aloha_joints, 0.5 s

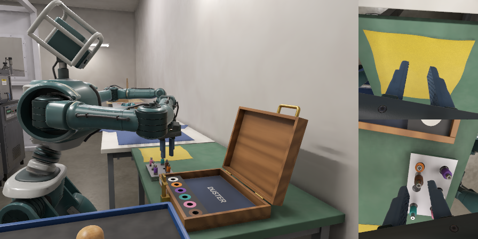R joints 87 23 -84 102 88 -94 140, 420 -42 95, 0 1 -100, -88 -48 0, 30. L joints 102 75 -101 93 108 -87 104, 435 398 113, -2 -25 -97, 100 -6 -1, 30. Torso joints 339. Base. Camera 307 -991 387, 17 97 -15, 99 -17 1
[1.784, 1.308, -1.766, 1.623, 1.878, -1.523, 1.816, 0.28, 1.513, 0.404, -1.475, 1.786, 1.533, -1.648, 2.448, 0.27, 0.339, 0.000, 0.000, 0.000]

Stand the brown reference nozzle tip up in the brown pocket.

[1.784, 1.308, -1.766, 1.624, 1.878, -1.523, 1.816, 0.28, 1.451, 0.410, -1.511, 1.790, 1.466, -1.596, 2.444, 0.27, 0.339, 0.000, 0.000, 0.000]
